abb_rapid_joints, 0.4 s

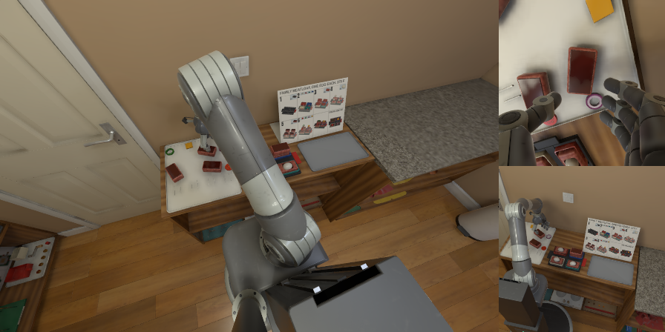R joints -23 39 -15 91 -4 60 16, 645 120 98, 0 -1 -100, 88 -48 0, 64, tips 0 -45 176, 30 42 178, 0 43 178, -30 43 178. Torso joints 793. Base. Camera 6 133 789, 51 -19 -84, -34 -94 0
MoveAbsJ [-22.5,39.4,-15.0,91.4,-4.3,59.7,16.3], vmax, fine, tool0;
g_MoveTo 64.2;
Set_thumb [0.0,-44.9,176.0];
Set_index [30.3,42.3,177.9];
Set_middle [0.0,42.6,178.1];
Set_ring [-30.3,42.5,178.0];
Set_torso [793.2];
Set_base [0.0,0.0,0.0];

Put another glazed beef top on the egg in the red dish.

MoveAbsJ [-23.9,43.7,-14.4,88.1,-2.5,58.4,20.2], vmax, fine, tool0;
g_MoveTo 65.5;
Set_thumb [0.0,-46.0,176.1];
Set_index [30.3,42.6,177.9];
Set_middle [0.0,42.5,178.1];
Set_ring [-30.3,43.4,178.0];
